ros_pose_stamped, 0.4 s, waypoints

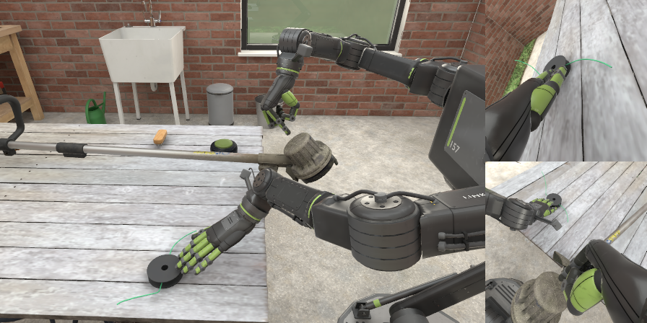R 451 -183 244, -40 24 -88, 90 29 -33, 0, tips 21 44 81, 18 48 125, 6 44 74, -10 40 66, -22 39 60. L 609 40 10, 5 3 -100, -92 -40 -5, 30, tips 55 -104 74, 27 -143 97, 4 -154 102, -18 -145 97, -40 -124 84. Camera 538 591 620, 3 -85 -52, -100 -4 0
right_pose: {position: {x: 0.4514, y: -0.1833, z: 0.2435}, orientation: {x: -0.597, y: -0.766, z: 0.031, w: 0.238}}
right_gripper: {position: 0.0000}
right_thumb: {thumb_x: 0.0209, thumb_y: 0.0440, thumb_z: 0.0807}
right_index: {index_x: 0.0175, index_y: 0.0479, index_z: 0.1246}
right_middle: {middle_x: 0.0059, middle_y: 0.0437, middle_z: 0.0742}
right_ring: {ring_x: -0.0102, ring_y: 0.0400, ring_z: 0.0659}
right_little: {little_x: -0.0223, little_y: 0.0388, little_z: 0.0600}
left_pose: {position: {x: 0.6093, y: 0.0400, z: 0.0104}, orientation: {x: -0.836, y: 0.548, z: -0.012, w: 0.024}}
left_gripper: {position: 0.0299}
left_thumb: {thumb_x: 0.0553, thumb_y: -0.1038, thumb_z: 0.0743}
left_index: {index_x: 0.0267, index_y: -0.1435, index_z: 0.0969}
left_middle: {middle_x: 0.0041, middle_y: -0.1539, middle_z: 0.1018}
left_ring: {ring_x: -0.0177, ring_y: -0.1448, ring_z: 0.0974}
left_little: {little_x: -0.0400, little_y: -0.1244, little_z: 0.0836}

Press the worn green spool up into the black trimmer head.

right_pose: {position: {x: 0.4515, y: -0.1832, z: 0.2435}, orientation: {x: -0.597, y: -0.766, z: 0.032, w: 0.238}}
right_thumb: {thumb_x: 0.0213, thumb_y: 0.0445, thumb_z: 0.0811}
right_index: {index_x: 0.0175, index_y: 0.0482, index_z: 0.1248}
right_middle: {middle_x: 0.0057, middle_y: 0.0438, middle_z: 0.0741}
right_ring: {ring_x: -0.0102, ring_y: 0.0400, ring_z: 0.0658}
right_little: {little_x: -0.0223, little_y: 0.0388, little_z: 0.0599}
left_pose: {position: {x: 0.6272, y: 0.0637, z: 0.0124}, orientation: {x: -0.748, y: 0.663, z: -0.017, w: 0.019}}
left_gripper: {position: 0.0300}
left_thumb: {thumb_x: 0.0561, thumb_y: -0.1042, thumb_z: 0.0745}
left_index: {index_x: 0.0267, index_y: -0.1433, index_z: 0.0970}
left_middle: {middle_x: 0.0041, middle_y: -0.1534, middle_z: 0.1018}
left_ring: {ring_x: -0.0177, ring_y: -0.1450, ring_z: 0.0972}
left_little: {little_x: -0.0400, little_y: -0.1247, little_z: 0.0836}
